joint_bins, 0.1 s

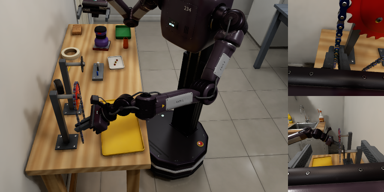R joints -10 40 49 134 -65 19 -114, 439 -249 403, 67 74 -7, 74 -67 6, 110. L joints 42 12 -21 67 -44 -31 -148, 739 43 157, 65 -53 -54, -63 -78 0, 8. Torso joints 755. Camera 996 624 884, -53 -51 -68, -72 69 4

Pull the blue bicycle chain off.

128 128 128 128 128 128 128 255 133 129 130 125 123 129 130 1 128
